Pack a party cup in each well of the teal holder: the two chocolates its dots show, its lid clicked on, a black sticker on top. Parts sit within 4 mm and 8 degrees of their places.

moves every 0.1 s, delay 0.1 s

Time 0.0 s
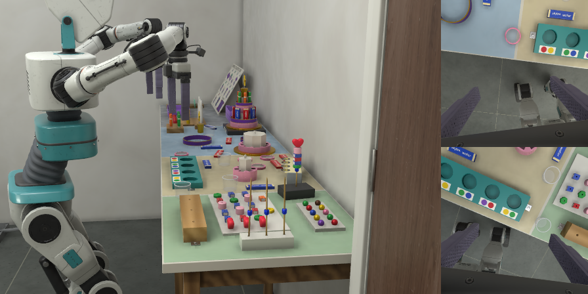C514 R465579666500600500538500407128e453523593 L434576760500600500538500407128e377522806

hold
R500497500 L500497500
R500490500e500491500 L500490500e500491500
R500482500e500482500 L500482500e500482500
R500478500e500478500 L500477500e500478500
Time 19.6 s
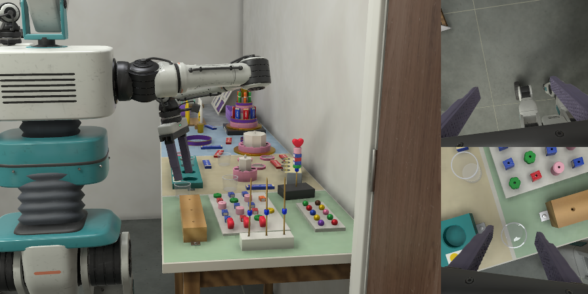C514 R471622638520598493469500405076e523538611 L336565660500600500599500513128e276510616

hold
hold
R499508500
R499517500501500499500
R499520500
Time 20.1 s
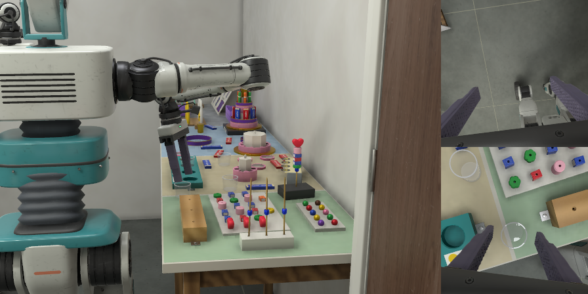C514 R471624639520598493469500405076e523539611 L336565660500600500599500513128e276510616

R500518500
R500514500e499506502 Le499500500
R500510500e500506500
hold
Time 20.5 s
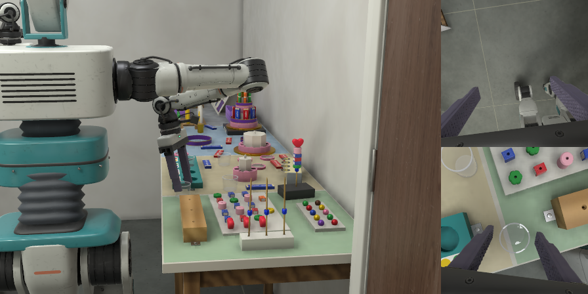C514 R471632638520598494469500405076e522540615 L336565660500600500599500513128e276510616

R500501500
hold
R500500500500500500470
hold
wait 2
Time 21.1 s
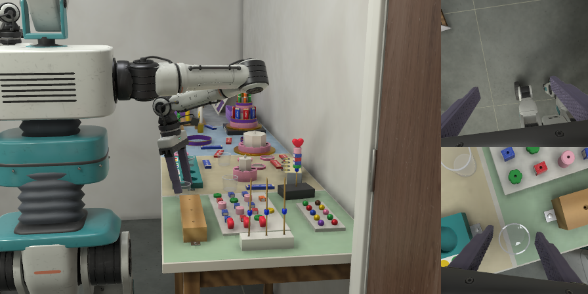C514 R471632639520598494469501405076e522541615 L336565660500600500599500513128e276510616

hold
hold
hold
hold
R500486500
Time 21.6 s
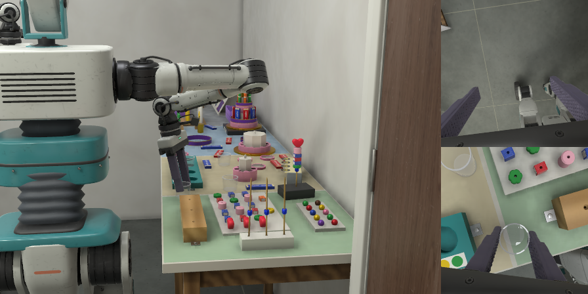C514 R471632639520598494469501405049e522541615 L336565660500600500599500513128e276510616

R500471501
R501465508500497500500
R502467517499493500500
R504475529499489500500
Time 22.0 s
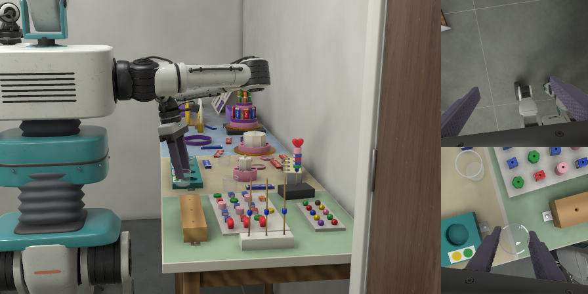C514 R471620641520598495472501404049e523539611 L336565660500600500599500513128e276510616

R505485539500486500500
R505494543500484500500
R505500543501484500500
R505507542501485500500
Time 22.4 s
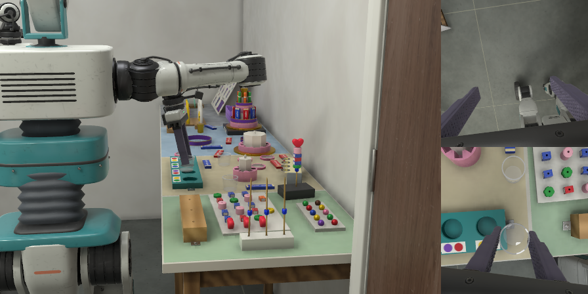C514 R473615657520598498493499400049e521537616 L336565660500600500599500513128e276510616

R505513538501486500500e491497517
R504517526501490500500e493498512
R502517513501494500500
R501511504
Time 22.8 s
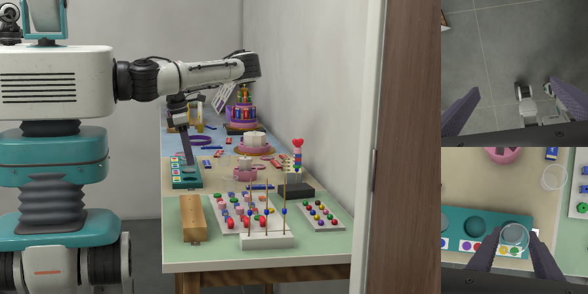C514 R475622672520598502512500401049e517536624 L336565660500600500599500513128e276511616

hold
R500501500
hold
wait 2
R500507500
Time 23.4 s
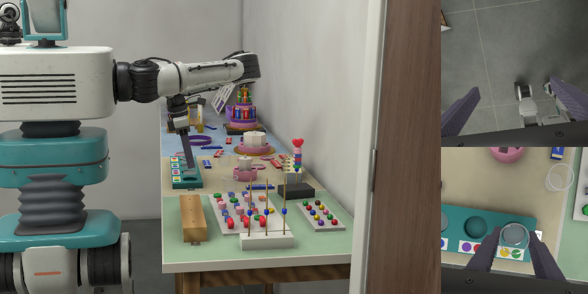C514 R475623672520598503512500401049e517536624 L336565660500600500599500513128e276511616

R500514500501500499500
R501516500
R500513500
R500510500
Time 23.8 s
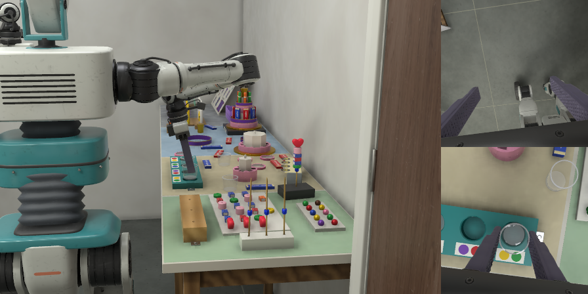C514 R475627672521598503512501401049e516538625 L336565660500600500599500513128e276511616

R500508500500500500521
hold
hold
R500500500
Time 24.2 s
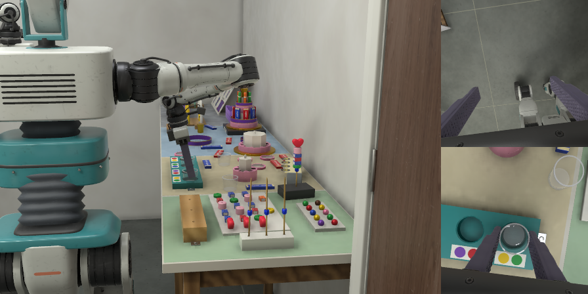C514 R475631672521598503512501401049e516539626 L336565660500600500599500513128e276511616

hold
hold
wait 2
R500486500
R503472499500500501503
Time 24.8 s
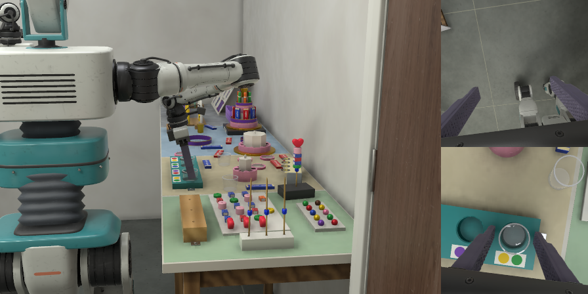C514 R475631672521598503512501401070e516539626 L336565660500600500599500513128e276511616

R515471493499500503500
R530480486499500505506
R541489481499500507500
R546496479498500508500
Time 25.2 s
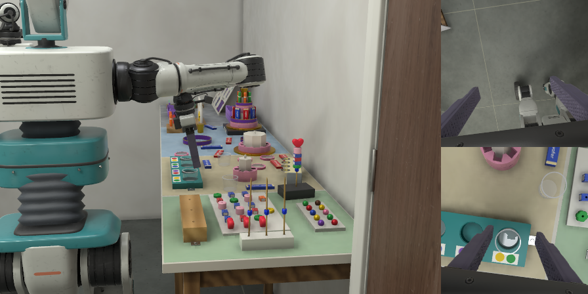C514 R481620669517599503512501401076e522538615 L336565660500600500599500513128e276511616

R546501478498500509500
R544504479499500508500
R535507484499500506500
R524509489499500504500
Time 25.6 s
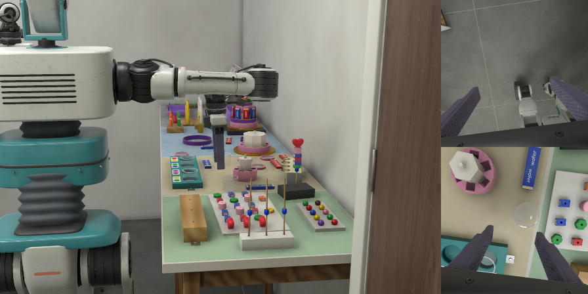C514 R501620660504600501512501401076e527544590 L336565660500600500599500513128e276511616

R513506494
R504502498
hold
hold
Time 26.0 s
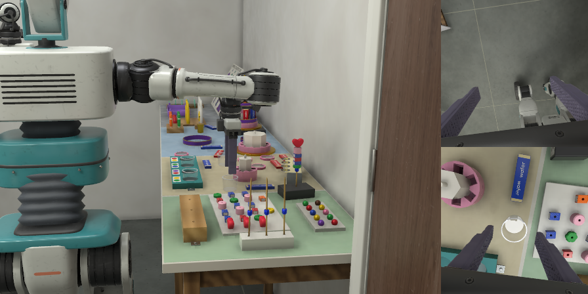C514 R508622656500600500512500401076e527546584 L336565660500600500599500513128e276511616

hold
hold
R500500501
hold
hold
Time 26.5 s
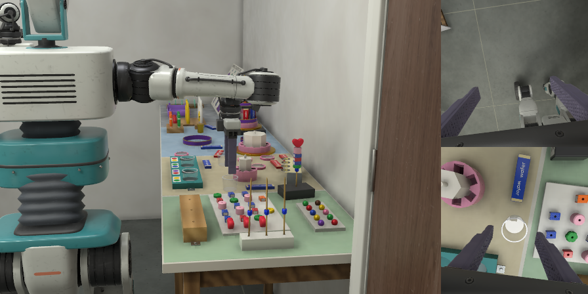C514 R508622657500600500512500401076e527545585 L336565660500600500599500513128e276511616

hold
R500509500
R500517499499500500500
R500520499
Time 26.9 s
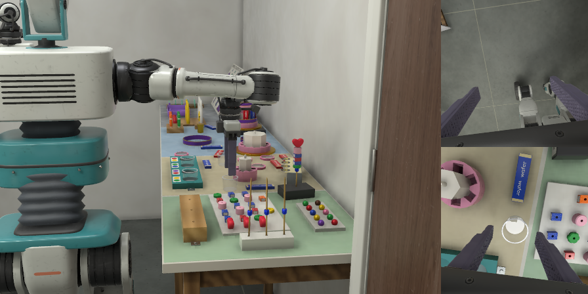C514 R508625657500600500512500401076e527545585 L336565660500600500599500513128e276511616

R500518500
R500514500
R500509500
R500505500
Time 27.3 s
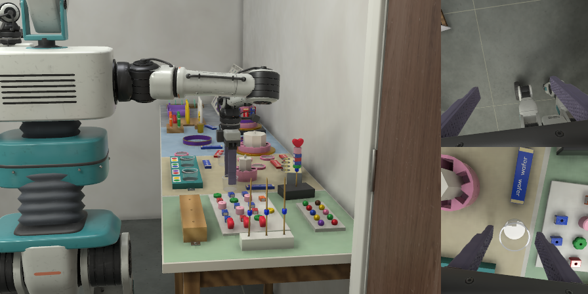C514 R508632657500600499512499401076e528544587 L336565660500600500599500513128e276511616

hold
hold
R500500500500500500471
hold
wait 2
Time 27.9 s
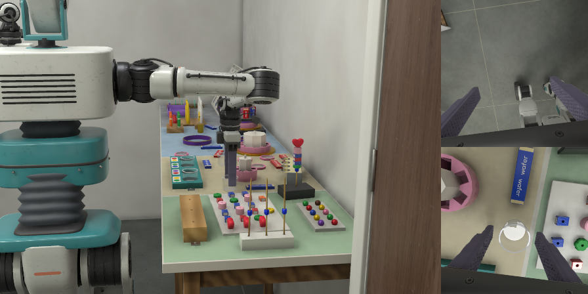C514 R508633657500600499512499401075e528544588 L336565660500600500599500513128e276511616

hold
hold
hold
hold
R500485500500500500497
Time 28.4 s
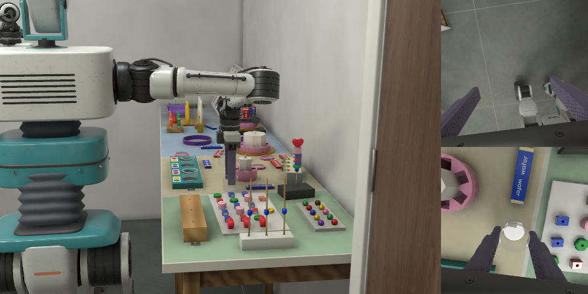C514 R508633657500600499512499401050e528544588 L336565660500600500599500513128e276511616

R499470501
R493462506
R486462513
R476471523
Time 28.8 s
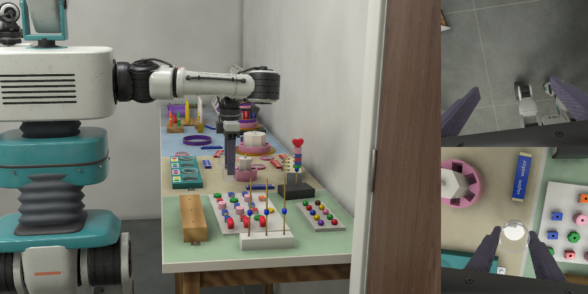C514 R507622658500600500512500401050e528544586 L336565660500600500599500513128e276511616

R469482532
R464492537500500500497e492486548
R462498538e488483549
R462500537e484484548
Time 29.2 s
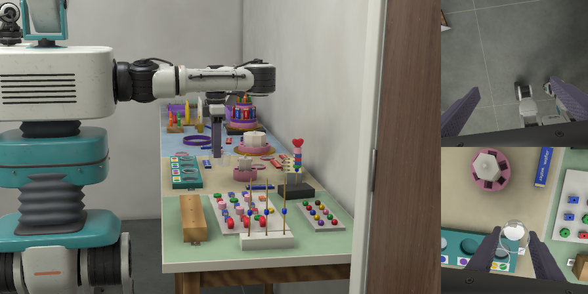C514 R494613670500600499512499401050e526540603 L336565660500600500599500513128e276510616

R463503537e480486547
R464509536e478493544
R468515533e477497539
R478521522
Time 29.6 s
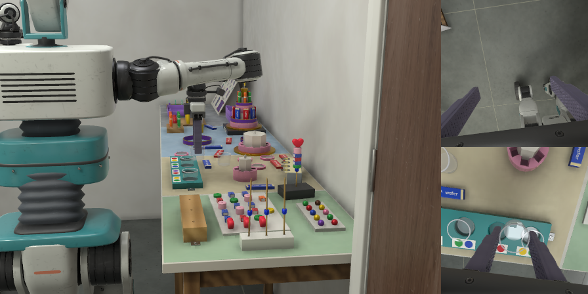C514 R478614686501600499512499401050e517535624 L336565660500600500599500513128e276510616

R489522511
R496514503501500501500
hold
R501500500
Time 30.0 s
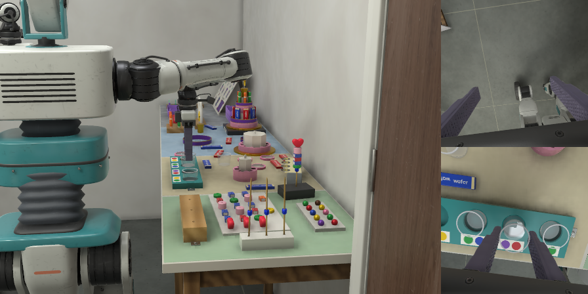C514 R471622693500600499512499401050e511536633 L336565660500600500599500513128e276510616

hold
R500502500
R500508500
R500515501
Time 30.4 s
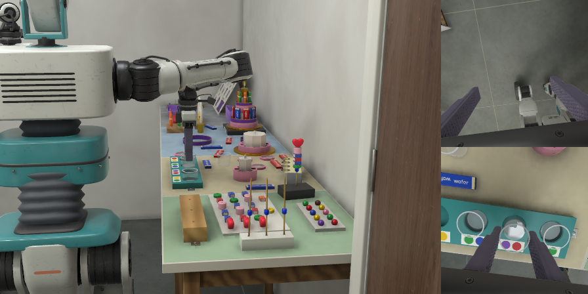C514 R471623693500600500512500401050e511536633 L336565660500600500599500513128e276510616

R501517501
R501514501500500499500
R500511500
R500508500500500500520
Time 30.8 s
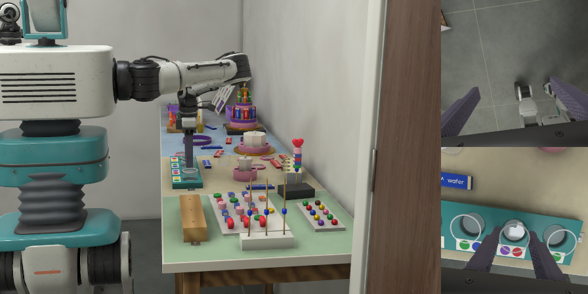C514 R472629693500600499512499401050e511538634 L336565660500600500599500513128e276510616

R500504500
hold
hold
hold
